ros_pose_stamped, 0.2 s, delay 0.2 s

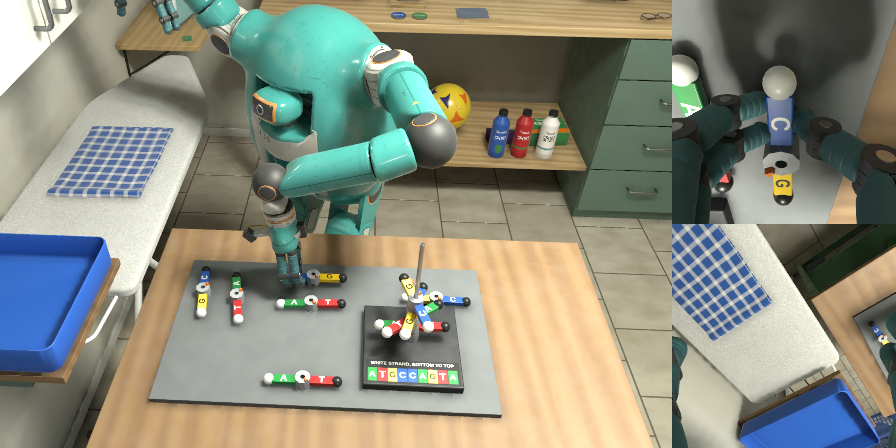R 313 -201 459, 0 0 -100, 0 100 0, 126, tips 0 -75 146, 12 74 147, -12 74 147. L 413 241 45, -8 15 -99, -87 -49 0, 12, tips 0 12 146, 12 -17 147, -12 -16 147. Base. Camera 1139 822 949, -64 -43 -64, -56 83 0
right_pose: {position: {x: 0.3132, y: -0.2009, z: 0.4588}, orientation: {x: 0.000, y: 1.000, z: 0.000, w: 0.001}}
right_gripper: {position: 0.1261}
right_thumb: {thumb_x: 0.0000, thumb_y: -0.0749, thumb_z: 0.1456}
right_index: {index_x: 0.0115, index_y: 0.0736, index_z: 0.1467}
right_middle: {middle_x: -0.0115, middle_y: 0.0736, middle_z: 0.1467}
left_pose: {position: {x: 0.4127, y: 0.2411, z: 0.0445}, orientation: {x: -0.860, y: 0.504, z: 0.071, w: 0.043}}
left_gripper: {position: 0.0117}
left_thumb: {thumb_x: 0.0000, thumb_y: 0.0125, thumb_z: 0.1456}
left_index: {index_x: 0.0115, index_y: -0.0170, index_z: 0.1469}
left_middle: {middle_x: -0.0115, middle_y: -0.0155, middle_z: 0.1469}
base: {forward: 0.0000, left: 0.0000, turn_left: 0.000}

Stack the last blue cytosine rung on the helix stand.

right_pose: {position: {x: 0.3129, y: -0.2009, z: 0.4590}, orientation: {x: 0.000, y: 1.000, z: 0.000, w: 0.001}}
left_pose: {position: {x: 0.4220, y: 0.2743, z: 0.1143}, orientation: {x: -0.921, y: 0.382, z: 0.073, w: 0.032}}
left_gripper: {position: 0.0000}
left_thumb: {thumb_x: 0.0000, thumb_y: -0.0023, thumb_z: 0.1390}
left_index: {index_x: 0.0115, index_y: -0.0039, index_z: 0.1423}
left_middle: {middle_x: -0.0115, middle_y: -0.0031, middle_z: 0.1421}
